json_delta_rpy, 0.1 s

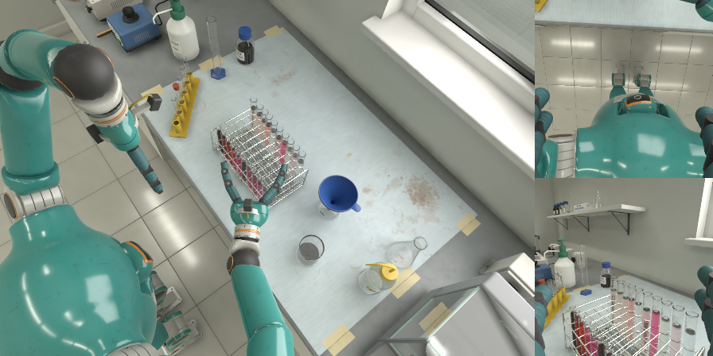R 515 -13 279, 66 75 6, 74 -66 7, 126, tips 0 -75 146, 12 74 147, -12 74 147. L 296 69 447, 0 0 -100, 0 -100 0, 126, tips 0 75 145, 12 -74 147, -12 -74 147. Camera 286 -325 1042, 29 32 -90, 80 -60 4

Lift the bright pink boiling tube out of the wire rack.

{"right": {"grip": 0.96, "thumb": {"thumb_x": 0.0, "thumb_y": 7.9, "thumb_z": 0.0}, "index": {"index_x": 0.0, "index_y": -7.9, "index_z": 0.0}, "middle": {"middle_x": 0.0, "middle_y": -7.9, "middle_z": 0.0}}, "left": {"position": {"x": 3.3, "y": 1.2, "z": 1.0}, "rotation": {"roll": 0.0, "pitch": 0.0, "yaw": 1.0}, "grip": 0.96, "thumb": {"thumb_x": 0.0, "thumb_y": -8.0, "thumb_z": 0.0}, "index": {"index_x": 0.0, "index_y": 9.0, "index_z": 0.0}, "middle": {"middle_x": 0.0, "middle_y": 9.0, "middle_z": 0.0}}}
